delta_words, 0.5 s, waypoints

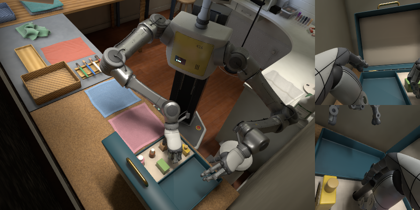R 181 941 493, 3 100 -9, 18 -10 -98, 25, tips 15 30 134, 26 72 135, 7 71 135, -11 43 71. L 314 865 403, -60 80 2, 48 34 81, 104, tips 9 10 133, 26 -112 135, 6 -113 135, -11 -43 77. Base. Camera 1016, 8 76 65, 99 -11 0

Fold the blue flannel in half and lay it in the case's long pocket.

R left 2 up 32 away 1 open 16t499491500i500508500m500509500r500500500 L left 2 up 1 away 2 close 14t501490500i500509500m500508500r500500494 B500500500
